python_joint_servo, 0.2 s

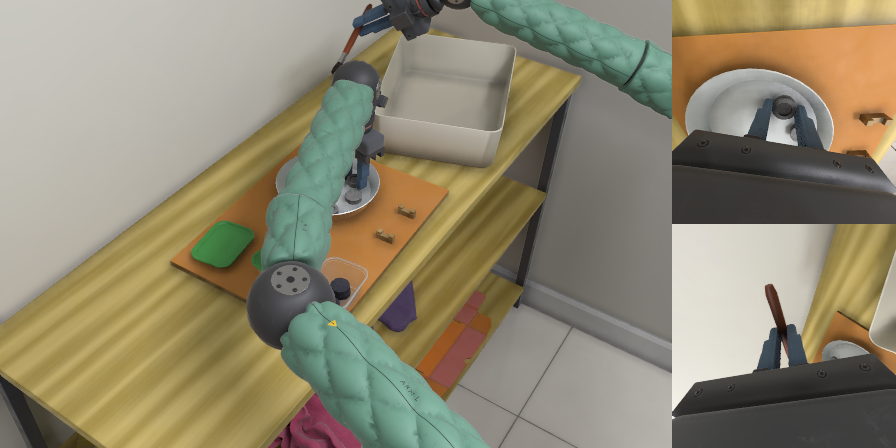R joints 95 44 -74 77 88 -50 80, 1061 -278 260, 72 45 -53, -34 -43 -84, 11. L joints 94 4 -88 60 92 -93 -33, 935 -152 31, 0 0 -100, -100 -2 0, 32. Torso joints 446. Camera 72 632 972, 56 -48 -67, -65 -76 0
right.servo_j([1.651, 0.771, -1.296, 1.340, 1.533, -0.880, 1.401])
right.gripper.move(0.011)
left.servo_j([1.645, 0.069, -1.544, 1.039, 1.612, -1.624, -0.577])
left.gripper.move(0.032)
torso.move(0.446)

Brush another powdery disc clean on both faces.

right.gripper.move(0.000)
left.servo_j([1.653, 0.069, -1.537, 1.038, 1.615, -1.635, -0.577])
left.gripper.move(0.026)
